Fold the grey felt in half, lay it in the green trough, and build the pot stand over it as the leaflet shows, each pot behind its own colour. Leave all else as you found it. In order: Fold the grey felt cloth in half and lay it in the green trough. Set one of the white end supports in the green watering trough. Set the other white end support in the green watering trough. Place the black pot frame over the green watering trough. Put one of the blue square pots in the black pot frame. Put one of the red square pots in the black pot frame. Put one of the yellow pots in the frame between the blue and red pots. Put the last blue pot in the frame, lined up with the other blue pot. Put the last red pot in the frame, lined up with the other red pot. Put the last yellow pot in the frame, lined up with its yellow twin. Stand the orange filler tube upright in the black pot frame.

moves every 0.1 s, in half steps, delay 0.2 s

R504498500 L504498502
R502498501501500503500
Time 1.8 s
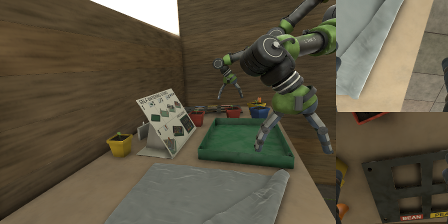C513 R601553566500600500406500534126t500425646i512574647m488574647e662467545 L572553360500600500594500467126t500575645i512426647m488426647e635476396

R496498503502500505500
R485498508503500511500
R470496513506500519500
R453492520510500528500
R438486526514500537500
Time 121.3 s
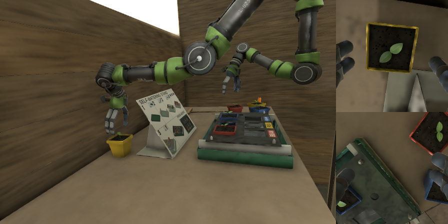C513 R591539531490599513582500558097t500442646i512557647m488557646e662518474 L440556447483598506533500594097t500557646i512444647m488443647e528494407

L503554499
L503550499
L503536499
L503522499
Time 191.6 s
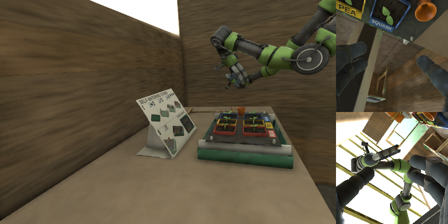C513 R602527554466506406570568479044t500469645i512530646m488530646e675496537 L589521483547588492504507600063t500541646i512460647m488461647e624502417

done
